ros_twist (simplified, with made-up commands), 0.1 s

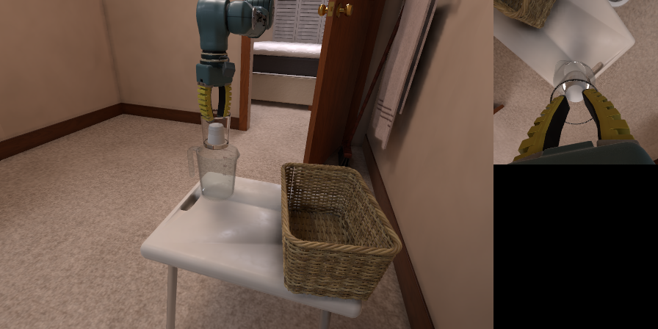R 186 -42 664, 0 0 -100, 87 -50 0, 27. Base. Camera 805 215 871, -86 -23 -46, -28 96 4

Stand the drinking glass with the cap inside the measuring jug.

twist: {linear: {x: -0.009, y: 0.000, z: -0.029}, angular: {x: 0.00, y: 0.00, z: 0.00}}
gripper: {position: 0.030}
cmd_vel: {linear: {x: 0.000, y: 0.000}, angular: {z: 0.00}}
